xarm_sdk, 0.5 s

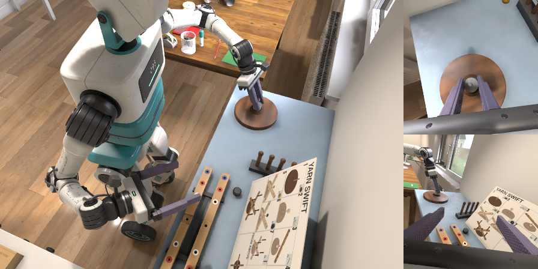R 309 -264 1049, 75 64 -19, 66 -72 19, 128. L 500 227 896, 40 -14 -91, -34 -94 0, 32. Base. Camera 435 -624 1810, -12 57 -81, 98 22 1
right.set_servo_cartesian([309.5, -264.2, 1049.2, 135.2, -74.7, 86.3])
right.set_gripper_position(850)
left.set_servo_cartesian([499.7, 227.1, 895.9, -180.0, -25.1, -19.9])
left.set_gripper_position(214)
base.move(0.0, 0.0, 0.0)

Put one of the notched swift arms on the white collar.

right.set_servo_cartesian([309.6, -264.2, 1049.2, 135.2, -74.7, 86.3])
left.set_servo_cartesian([499.9, 227.0, 905.0, -180.0, -25.1, -19.9])
left.set_gripper_position(373)
